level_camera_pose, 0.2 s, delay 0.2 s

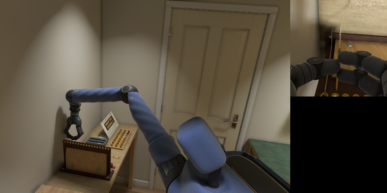R -473 862 1388, -4 98 -20, 98 0 -18, 0, tips 0 -9 158, 15 8 160, -15 8 160. Base. Camera 1073, 2 33 94, 100 -7 0
R382716597496598480598500482000t500500500i500500500m500500500 B500500500

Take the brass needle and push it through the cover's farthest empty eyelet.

R380715592495596472598500482000t500511493i500490495m500490495
